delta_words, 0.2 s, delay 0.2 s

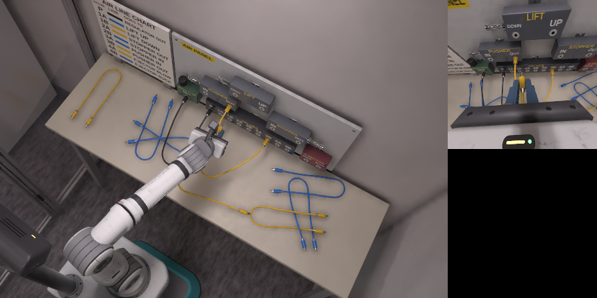R 36 1387 639, 34 65 68, 89 0 -45, 13. Base. Camera 2536, 4 92 39, 100 -4 0

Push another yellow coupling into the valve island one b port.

R left 54 down 92 away 53 tipnear 3 cw 1 tipleft 2 close 13 B500500500
